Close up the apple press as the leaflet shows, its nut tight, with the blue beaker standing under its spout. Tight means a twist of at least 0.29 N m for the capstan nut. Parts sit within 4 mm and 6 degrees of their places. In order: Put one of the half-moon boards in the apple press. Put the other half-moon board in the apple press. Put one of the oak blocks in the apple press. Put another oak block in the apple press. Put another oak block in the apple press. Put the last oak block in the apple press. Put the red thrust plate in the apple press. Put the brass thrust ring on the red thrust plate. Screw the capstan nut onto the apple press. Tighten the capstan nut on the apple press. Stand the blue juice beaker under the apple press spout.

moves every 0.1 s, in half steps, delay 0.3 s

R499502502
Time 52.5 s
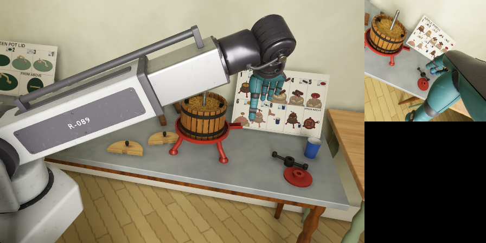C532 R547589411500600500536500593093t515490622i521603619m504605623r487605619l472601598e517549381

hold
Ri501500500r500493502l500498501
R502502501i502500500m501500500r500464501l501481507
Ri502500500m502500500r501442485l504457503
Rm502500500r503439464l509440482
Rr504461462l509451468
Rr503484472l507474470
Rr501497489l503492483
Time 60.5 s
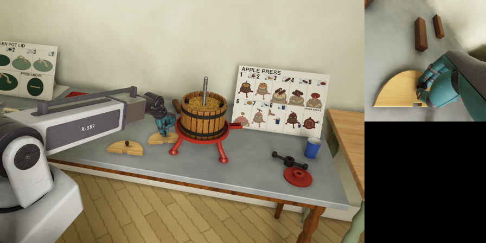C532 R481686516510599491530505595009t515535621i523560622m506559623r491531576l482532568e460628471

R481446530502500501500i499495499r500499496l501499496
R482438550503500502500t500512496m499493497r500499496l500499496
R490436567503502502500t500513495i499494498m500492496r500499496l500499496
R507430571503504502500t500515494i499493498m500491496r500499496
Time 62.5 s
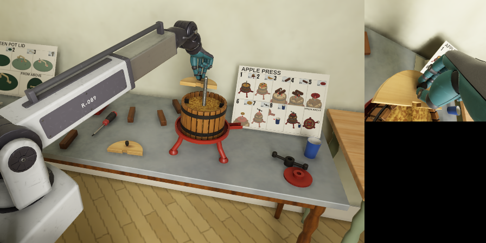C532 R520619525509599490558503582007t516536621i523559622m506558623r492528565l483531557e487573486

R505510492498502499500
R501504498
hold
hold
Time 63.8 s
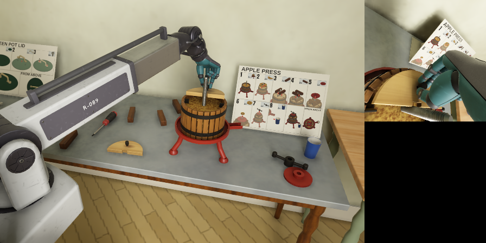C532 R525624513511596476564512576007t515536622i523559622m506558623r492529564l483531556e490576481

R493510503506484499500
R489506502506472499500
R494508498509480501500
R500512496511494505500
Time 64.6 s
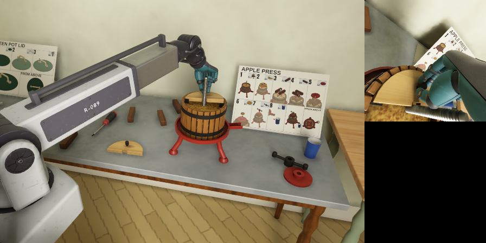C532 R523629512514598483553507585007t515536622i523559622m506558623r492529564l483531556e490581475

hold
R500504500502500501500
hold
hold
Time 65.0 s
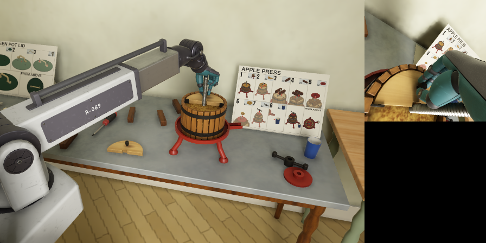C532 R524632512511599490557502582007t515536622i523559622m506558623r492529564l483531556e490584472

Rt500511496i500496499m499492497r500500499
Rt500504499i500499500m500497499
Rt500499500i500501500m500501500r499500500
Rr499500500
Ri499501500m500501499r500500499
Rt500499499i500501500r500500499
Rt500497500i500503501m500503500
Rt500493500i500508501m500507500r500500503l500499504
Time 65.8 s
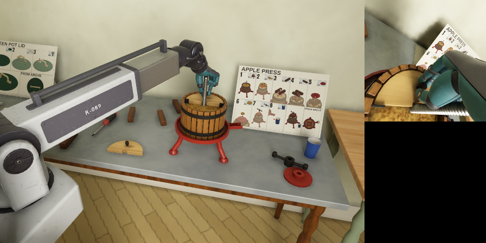C532 R524632512510599491557501582011t515534622i523560622m506560623r492529565l483531556e490584471

Rt500493500i500508500m500509500r500501507l499500505
Rt500495500i500505500m500506500r500501505l499501509
Rm500502500l500500506
Rr499501503l500501505
R502500501r499501503l500501504
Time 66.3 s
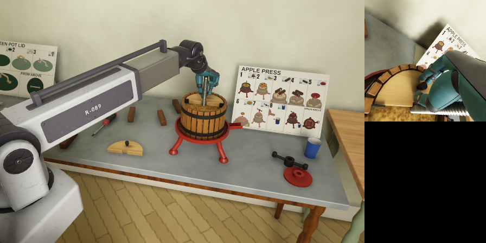C532 R524632512510599491557501582026t515527622i523568624m506569623r492529570l482531561e490584471

R502486501r499501503l500502504
R499470502r500501503l500501502
R491460506499494502500r500501503l500501502
R481458514499488502500
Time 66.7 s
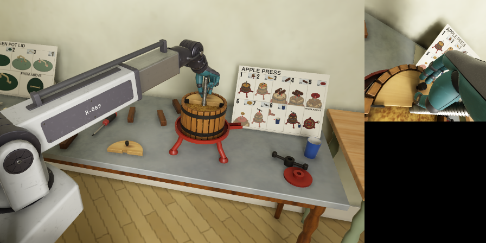C532 R524631512510599491557501582027t515526622i523568623m506569623r491531574l482532566e491584471

R464474522501478503500
R450494527501468506500r500500501l500500502
R440512523500464507500
R434522515501464506500
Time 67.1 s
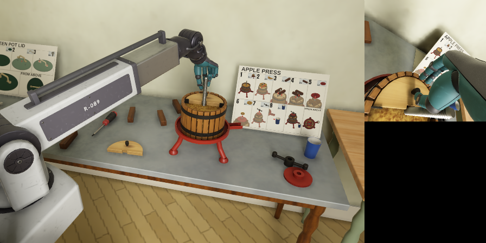C532 R521622514510599491551502586027t515526622i523568623m506569623r491532577l482533568e490577472

R427528503501464506500
R423532494500464507500
R421536486502464508500
R419542479503464507500
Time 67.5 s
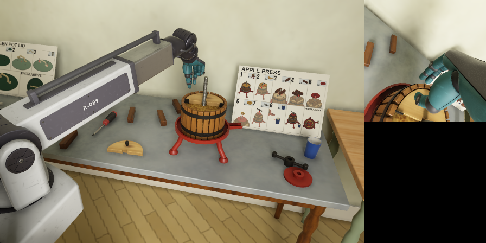C532 R507625518509599494526503596027t515526622i523568623m506569623r491532578l482533570e485577473

R416548475502464508500
R420550473500462507500
R425554473500462507500
R426556474500464507500
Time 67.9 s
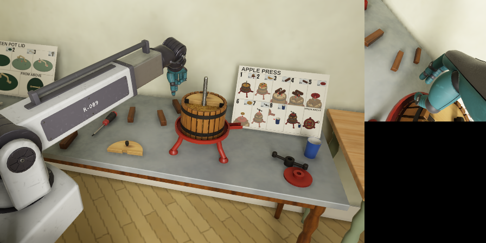C532 R489633514506600497499503600027t515526622i523568623m506569623r491532578l482533570e477583468

R431560475499464509500
R432562476499464509500
R434562477498464506500
R434562477498464506500
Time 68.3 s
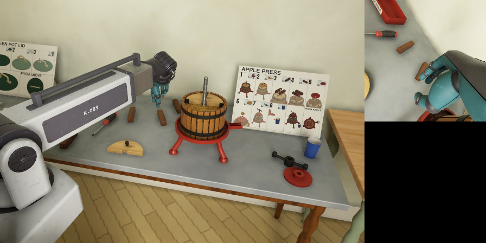C532 R470646507501600498468502595027t515526622i523568623m506569623r491532578l482533570e468595462

R434562477497464508500
R432562476497462508500
R437562476496464507500
R443560478497468505500
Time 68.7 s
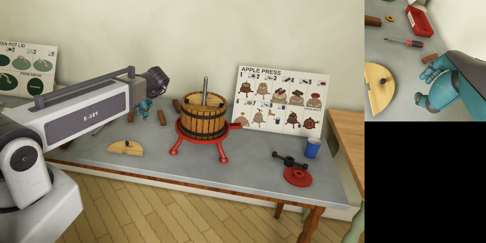C532 R457657503498600497446501584027t515526622i523568623m506569623r491532578l482533570e464604461

R458550485498478503500
R475538491498488503500
R490522496498494503500
R498508499
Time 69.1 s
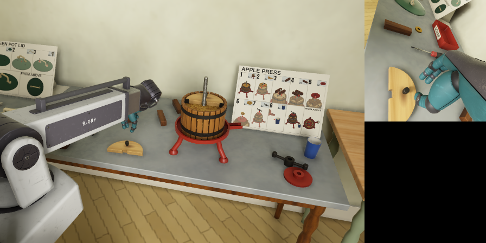C532 R444670497496600494426501568027t515526622i523568623m506569623r491532578l482533570e458614462

hold
R500502500500500500500
R500504500
R502520501
R503536499
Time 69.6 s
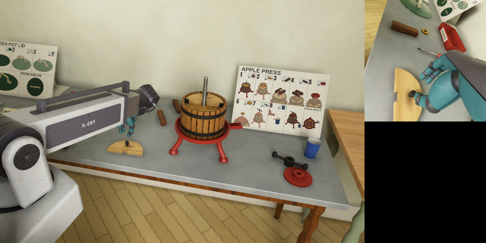C532 R442673496494600493424500565027t515526622i523568623m506569623r491532578l482533570e457619463

R503544499
R502546501
R502540501
R502530501
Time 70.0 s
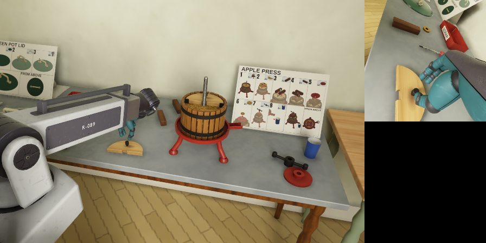C532 R442678496494600493424500565027t515526622i523568623m506569623r491532578l482533570e457622463

R501518498
hold
hold
hold
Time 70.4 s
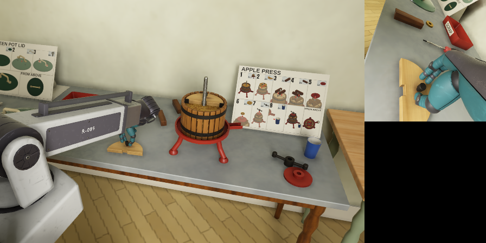C532 R442686496494600493424500565027t515526622i523568623m506569623r491532578l482533570e457629464

Rt500503500i500496500m500497500
Rt500505500i500495500m500496500
Ri500494500m500496500
Rt500504500i500494499m500496500
Rt500504500i500495499m500496500
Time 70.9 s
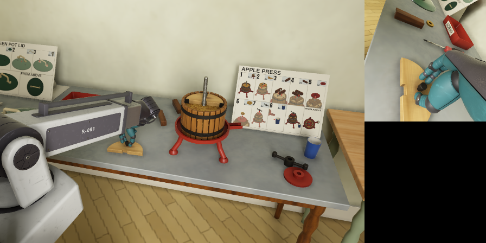C532 R442686496495600493424500565024t515528622i523567623m506567623r491532578l482533570e457629463

Rt500504500i500496499m500496500
Rt500504500i500499500m500496500
Rt500499500m500496500
Rm500496500
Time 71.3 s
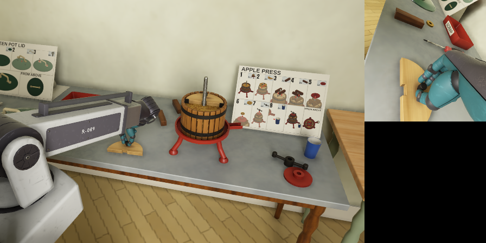C532 R442686496495600493424500565013t515533622i523560622m506562623r491532578l482533570e457629463

Ri500497500m500501500
Ri500496499m500501500
Ri500496499
Rt500504499i500499500m500498499
Rt501509498i499498500m500495499r500499497l501499499
Rm500495498r500499496l501499496
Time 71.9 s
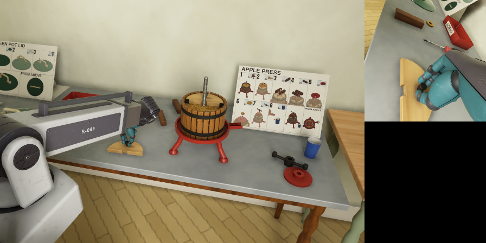C532 R442686496495600493424500565012t515532622i524557622m506560623r491532578l482533570e457629463

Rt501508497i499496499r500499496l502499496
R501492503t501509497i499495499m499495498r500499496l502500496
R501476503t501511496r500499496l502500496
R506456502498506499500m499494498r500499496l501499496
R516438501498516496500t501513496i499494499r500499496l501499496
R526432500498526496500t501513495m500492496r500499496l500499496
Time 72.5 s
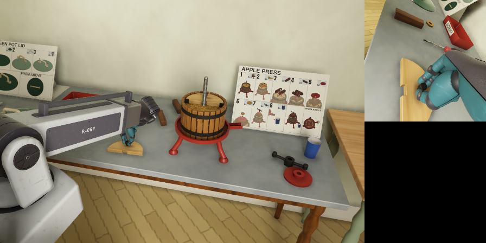C532 R442685496495600493424500565009t515534622i523557622m506558623r492531574l483531566e457628463

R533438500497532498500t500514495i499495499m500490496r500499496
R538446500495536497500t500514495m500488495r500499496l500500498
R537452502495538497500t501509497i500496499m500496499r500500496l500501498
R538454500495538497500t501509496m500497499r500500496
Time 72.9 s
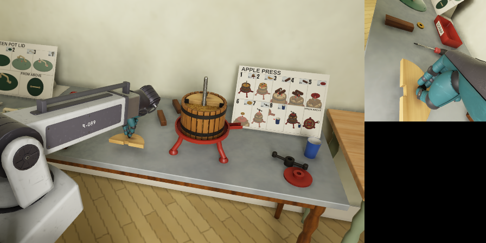C532 R445672497496600493432503573005t516536621i523553621m506559623r492529570l484530560e457617461

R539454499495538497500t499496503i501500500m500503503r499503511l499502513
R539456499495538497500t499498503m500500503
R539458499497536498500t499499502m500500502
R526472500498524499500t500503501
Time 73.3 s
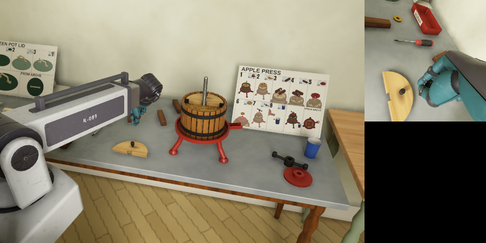C532 R455658497495599490458507591000t516543619i523552620m506551620r492529566l483531557e459604456

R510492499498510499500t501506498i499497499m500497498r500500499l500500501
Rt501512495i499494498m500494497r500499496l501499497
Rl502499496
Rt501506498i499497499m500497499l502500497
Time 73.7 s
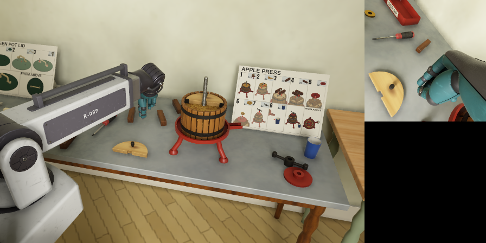C532 R461651497494599489479509597000t515541622i524552620m506552623r491532579l482532570e460599455

R497508501500494500500t500500499i500502501m500502500l501500500
R491516499502486501500t500491500i501510502m500511500r500500501l500501502
R487524499504478500500t500485500i501513502m500514500r500501502
R482530498504472500500t500485501i500514502m500515500l500501502
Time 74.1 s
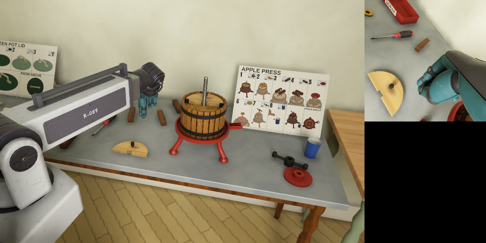C532 R461651496494599489479510597000t515543622i523551620m507551623r491531575l483531566e460599455

R479532499504468500500i499510501r500500501l500501502
R479536499503466502500l500500502
R479536499503466502500i500502500
R478538500505468503500l500500502
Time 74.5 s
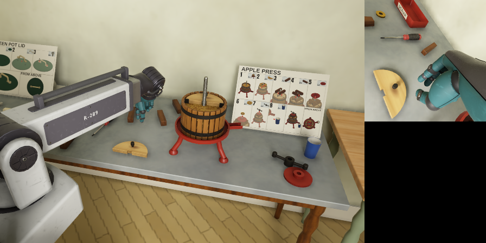C532 R458655496496599490465508593018t515530622i524563623m507564623r491532577l483532568e460602455

R479538499505468503500
R479536499503468502500
R481532500503470502500
R484530499502472504500
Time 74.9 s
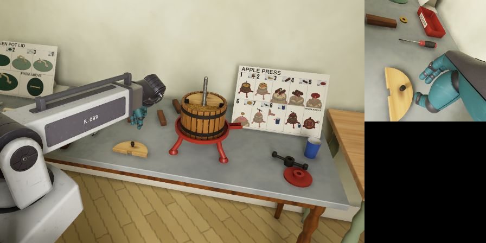C532 R454663496497600492442504581027t515526622i524568623m507569623r491531578l482532569e461609458

R491528499502480504500
R494526501502488501500
R497518501
hold
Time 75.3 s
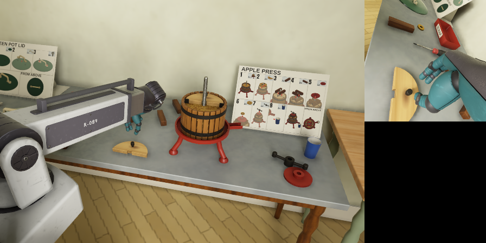C532 R449670495497600494425501566027t515526622i524568623m507569623r491531579l482532570e462616462

hold
hold
R500518500
R500536500
R502546501
